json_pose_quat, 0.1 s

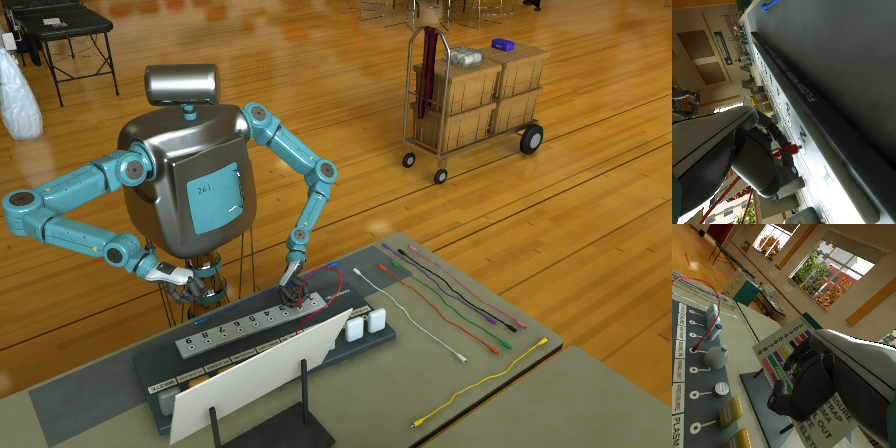R 474 -350 292, 34 16 -93, 84 39 37, 9, tips 17 30 106, 18 64 108, 7 44 74. L 480 15 64, 83 -13 -55, 15 99 0, 1, tips 18 -35 106, 20 -57 108, 6 -45 63. Base. Camera 1492 -973 1244, -56 64 -53, 75 66 0
{"right": {"position": [0.474, -0.350, 0.292], "rotation": [0.100, 0.528, 0.828, 0.161], "gripper": 0.009, "thumb": [0.017, 0.030, 0.106], "index": [0.018, 0.064, 0.108], "middle": [0.007, 0.044, 0.074]}, "left": {"position": [0.480, 0.015, 0.064], "rotation": [0.473, 0.067, 0.877, -0.037], "gripper": 0.001, "thumb": [0.018, -0.035, 0.106], "index": [0.020, -0.057, 0.108], "middle": [0.006, -0.045, 0.063]}, "base": [0.000, 0.000, 0.000]}

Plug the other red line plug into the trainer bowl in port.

{"right": {"position": [0.473, -0.350, 0.292], "thumb": [0.017, 0.029, 0.106], "index": [0.017, 0.064, 0.108]}, "left": {"position": [0.479, 0.016, 0.062], "rotation": [0.469, 0.068, 0.880, -0.037], "thumb": [0.020, -0.048, 0.099], "index": [0.021, -0.043, 0.099], "middle": [0.006, -0.045, 0.062]}}
